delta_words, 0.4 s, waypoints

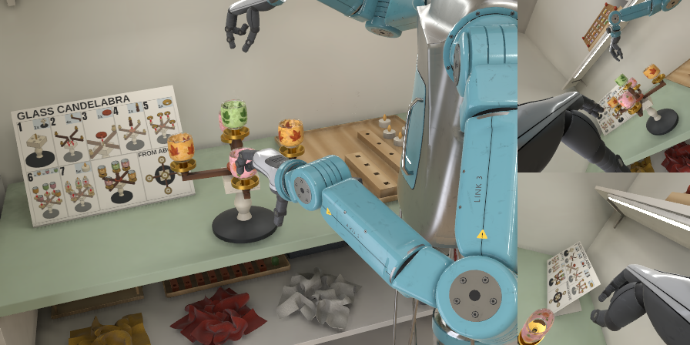R -76 368 1462, -24 97 0, -85 -21 48, 9, tips 15 30 124, 15 64 126, 7 44 74. L -34 509 961, -30 83 48, 44 56 -70, 96, tips 15 12 123, 21 -106 124, 4 -106 125. Base. Camera 763, -3 44 90, 100 8 0

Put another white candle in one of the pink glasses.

R right 8 away 51 tipnear 4 cw 10 tipleft 7 open 1t500500500i500500500m500500500 L right 0 B500500500
